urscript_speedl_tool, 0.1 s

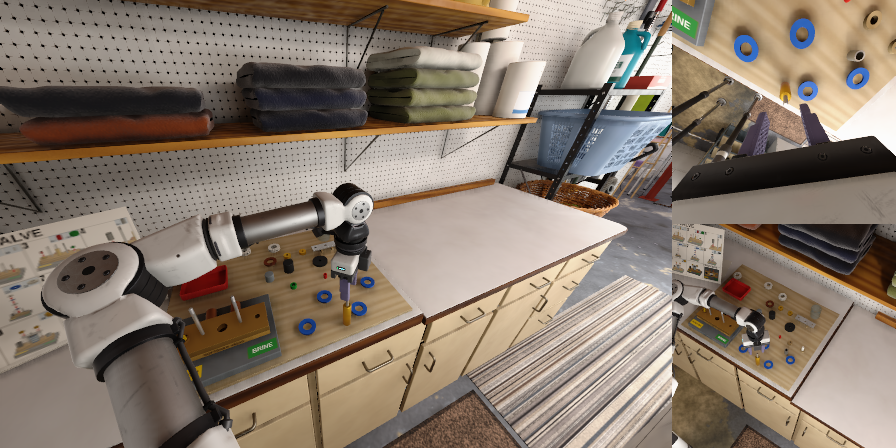R 31 408 387, 0 100 0, 36 0 93, 44. Base. Camera 557, 0 51 86, 100 0 0

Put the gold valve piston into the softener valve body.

speedl(in_tool([0.006, 0.014, 0.060, 0.00, 0.00, 0.00]), a=5)
rq_move(154)
set_base([0.000, 0.000, 0.00])
